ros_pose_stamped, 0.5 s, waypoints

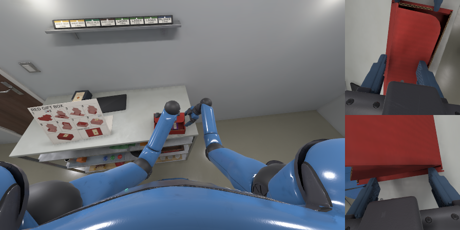R 571 -141 83, 2 51 -86, 100 -3 1, 89. L 534 -30 203, 41 -1 -91, -91 2 -41, 55. Base. Head -4 56. Camera 100 -4 851, 56 -4 -83, -7 -100 0
right_pose: {position: {x: 0.5712, y: -0.1414, z: 0.0834}, orientation: {x: -0.690, y: -0.674, z: -0.190, w: 0.182}}
right_gripper: {position: 0.0886}
left_pose: {position: {x: 0.5339, y: -0.0297, z: 0.2029}, orientation: {x: -0.684, y: 0.699, z: -0.149, w: 0.145}}
left_gripper: {position: 0.0549}
base: {forward: 0.0000, left: 0.0000, turn_left: 0.000}
head: {pan: -0.068, tilt: 0.972}

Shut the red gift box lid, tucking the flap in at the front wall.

right_pose: {position: {x: 0.5677, y: -0.1407, z: 0.0743}, orientation: {x: -0.691, y: -0.676, z: -0.186, w: 0.179}}
right_gripper: {position: 0.0896}
left_pose: {position: {x: 0.5399, y: -0.0460, z: 0.1660}, orientation: {x: -0.683, y: 0.699, z: -0.150, w: 0.147}}
left_gripper: {position: 0.0550}
base: {forward: -0.0001, left: 0.0000, turn_left: 0.000}
